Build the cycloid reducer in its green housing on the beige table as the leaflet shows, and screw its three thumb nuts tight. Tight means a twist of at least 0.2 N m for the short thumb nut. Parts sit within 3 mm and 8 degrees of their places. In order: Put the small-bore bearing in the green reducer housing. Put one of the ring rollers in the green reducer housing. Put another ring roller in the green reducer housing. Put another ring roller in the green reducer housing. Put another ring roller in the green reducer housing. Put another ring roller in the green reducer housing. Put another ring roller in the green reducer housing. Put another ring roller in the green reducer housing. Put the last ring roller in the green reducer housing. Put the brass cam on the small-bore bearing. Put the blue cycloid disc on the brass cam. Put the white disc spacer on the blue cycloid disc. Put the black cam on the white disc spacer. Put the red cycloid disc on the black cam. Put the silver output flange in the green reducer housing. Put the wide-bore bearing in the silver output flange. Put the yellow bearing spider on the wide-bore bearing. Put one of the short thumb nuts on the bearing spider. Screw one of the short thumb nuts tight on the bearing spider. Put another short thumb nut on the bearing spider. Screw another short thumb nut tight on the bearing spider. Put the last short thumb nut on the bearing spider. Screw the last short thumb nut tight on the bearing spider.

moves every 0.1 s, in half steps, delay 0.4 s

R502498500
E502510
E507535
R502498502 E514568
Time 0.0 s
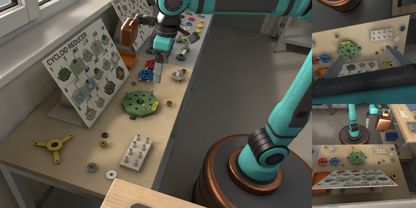C541 R516614420500600500478500402110

E520597
E523610
E521602
E515575
hold
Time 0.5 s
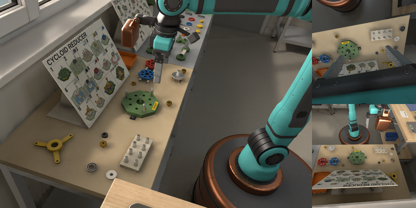C541 R516614419500600500478500402110

hold
hold
hold
hold
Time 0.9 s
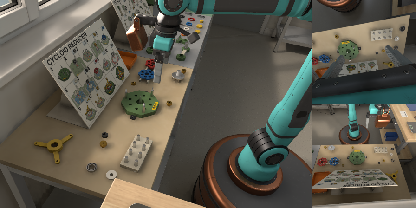C541 R516614420500600500478500402110

hold
R502500498500500500460
R496514482500500500460
R489534461500500500460
R482558437500500500463
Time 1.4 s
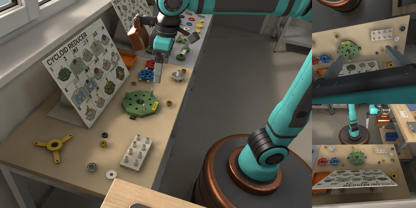C541 R516614420500600500478500402110

R475576417
R470588404
R469592398
R468596396
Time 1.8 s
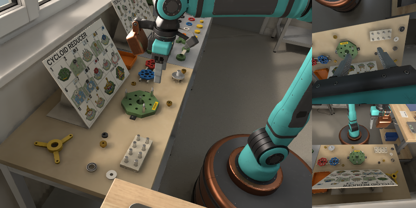C541 R515617416500600500478500402059

R469594398
R471596398
R469596398
R469596398
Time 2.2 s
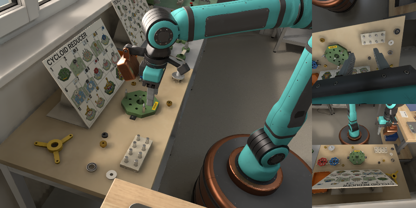C541 R510631401500600501478501402050

R469596398
R469596400
R470596402
R471592408
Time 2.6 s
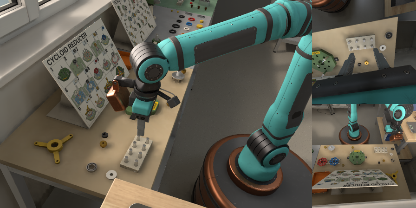C541 R505647384501600501478501402050

R475584417
R481568435
R487552452
R492530473
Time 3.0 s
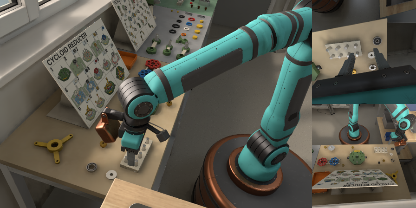C541 R499663368501600501478501402050

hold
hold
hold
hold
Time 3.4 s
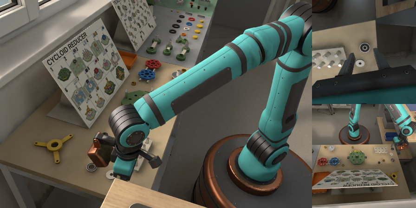C541 R496674358500600501478501402050

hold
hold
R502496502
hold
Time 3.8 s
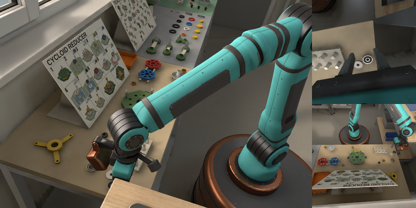C541 R496676357500600500478500402050

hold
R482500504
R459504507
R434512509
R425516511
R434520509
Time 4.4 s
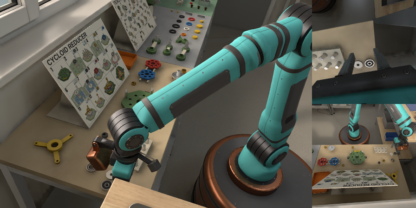C541 R496675357500600500478500402050

R448520508
R470514505
hold
hold
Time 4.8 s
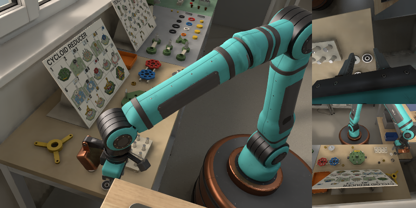C541 R487677358500600500478500402050

hold
hold
R502508502
R502518502
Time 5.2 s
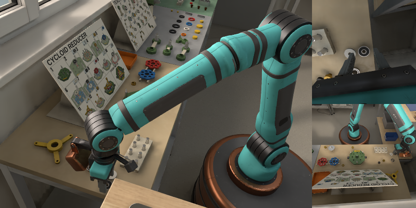C541 R480680358501600500478500402050

R502522502
R502520502
hold
R502504502498500502500
hold
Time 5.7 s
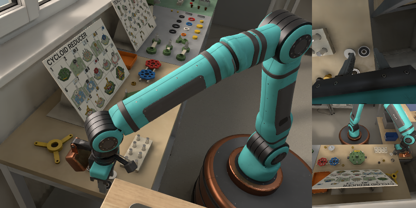C541 R480682359500600500478500402050

R502496502500500502460
R502496500500500500460
R502496500500500500462
hold
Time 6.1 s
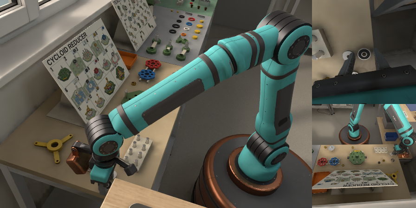C541 R480684359500600500478500402050

hold
hold
R505480515
R507462533
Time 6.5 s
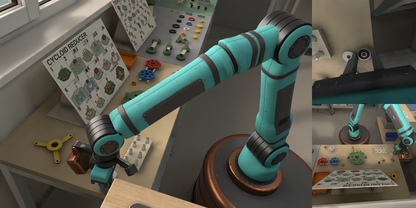C541 R480685358500600500478500402034

R515446566
R522444596
R527448617
R530454631
R529458635
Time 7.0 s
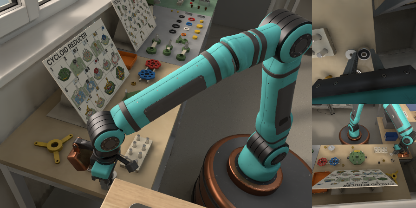C541 R481682361499600500478500402034

R529462639
R529466639
R532470640
R532472640
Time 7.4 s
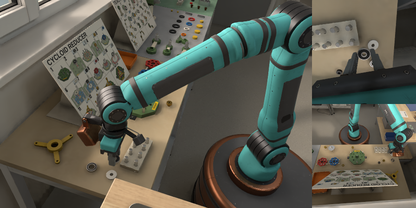C541 R485674380499600499478499402034

R532476642
R530478643
R530482643
R530486643
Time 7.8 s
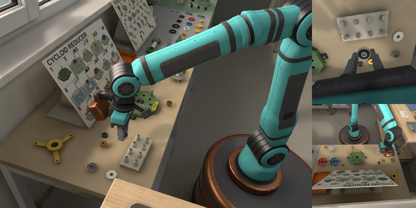C541 R489669402499600499478499402034

R530490643
R530496643
R530502641
R527510629
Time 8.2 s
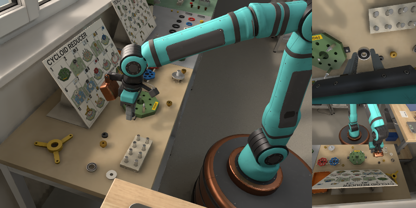C541 R494666424499600499478499402034

R523520612
R519530582
R512534553
R506526527
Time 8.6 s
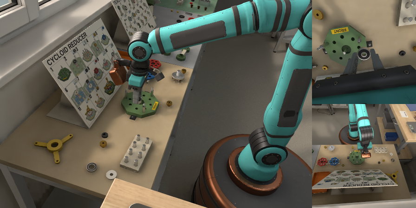C541 R499665447499600499478499402034

hold
hold
hold
hold
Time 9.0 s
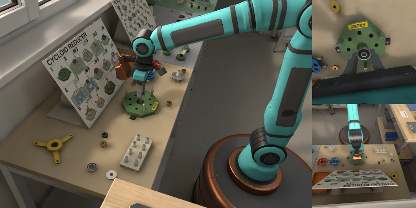C541 R501670460500600499478499402034

hold
hold
R502498498
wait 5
R502498500
